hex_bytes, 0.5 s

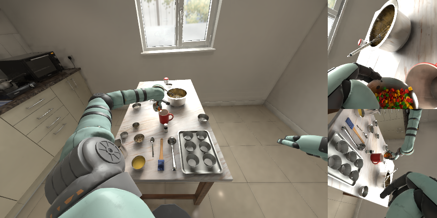R 354 297 172, 37 79 49, -80 0 60, 31, tips 13 10 104, 13 69 105, 5 37 62. L -69 484 641, -29 96 6, -22 -1 -98, 76, tips 12 7 104, 18 -82 105, 3 -79 106. Head 46 36. Camera 1432, -3 63 78, 100 6 0

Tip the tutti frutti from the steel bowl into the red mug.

8008008008008008009F08008008008008008008008008008A18067E881448E7EA3F0800800800800800800800800800800800
